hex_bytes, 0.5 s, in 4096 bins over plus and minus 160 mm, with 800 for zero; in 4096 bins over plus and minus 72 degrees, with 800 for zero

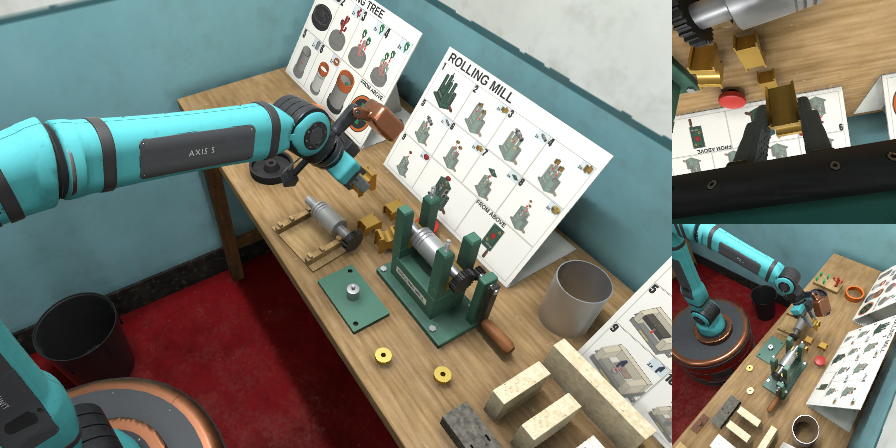R 40 682 751, 46 83 32, -56 0 83, 29. Camera 800, 0 73 68, 100 0 0

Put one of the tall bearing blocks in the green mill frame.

6BA3F841981780282FFFF
